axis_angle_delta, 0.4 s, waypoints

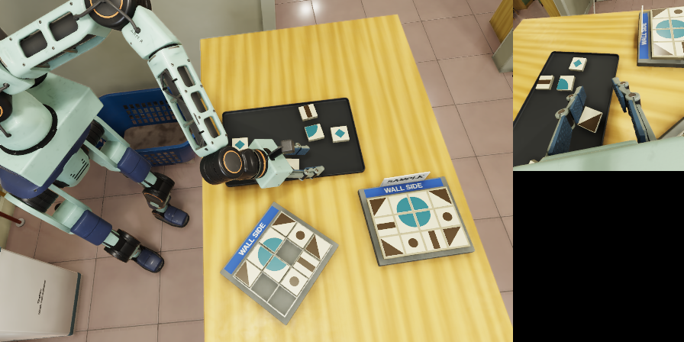R 674 242 85, 43 61 -67, 81 -58 0, 55. Base. Camera 794 -154 880, -26 36 -90, 90 43 -9

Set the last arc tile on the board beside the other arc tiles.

position: -2.7 9.3 -1.8; rotation: 0.08 -0.09 -0.99 12.8
